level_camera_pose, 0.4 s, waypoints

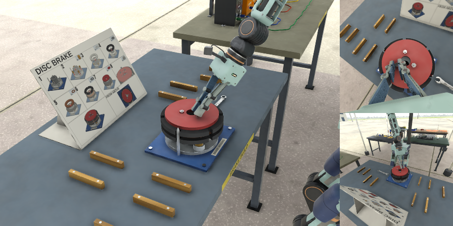R 76 612 990, -55 82 -15, -27 -1 96, 12. Base. Camera 758, -1 53 84, 100 3 0
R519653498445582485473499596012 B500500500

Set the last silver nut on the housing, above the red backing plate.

R519653498445582485473499596023
